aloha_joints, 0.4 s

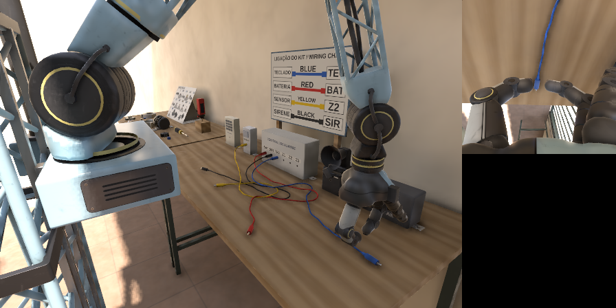R joints 20 41 -5 123 17 13 -46, 558 -215 51, 6 -1 -100, 99 12 5, 19, tips 0 -22 158, 30 122 160, 0 21 160, -30 122 159. Torso joints 630. Camera 78 -540 451, 41 85 -34, 89 -45 -5
[0.342, 0.717, -0.084, 2.150, 0.298, 0.230, -0.808, 0.13, 0.000, -0.022, 0.158, 0.030, 0.122, 0.160, 0.000, 0.021, 0.160, -0.030, 0.122, 0.159, 0.630]

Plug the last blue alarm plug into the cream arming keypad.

[0.329, 0.783, -0.127, 2.090, 0.341, 0.286, -0.812, 0.13, 0.000, -0.022, 0.158, 0.030, 0.126, 0.156, 0.000, 0.021, 0.160, -0.030, 0.126, 0.156, 0.630]
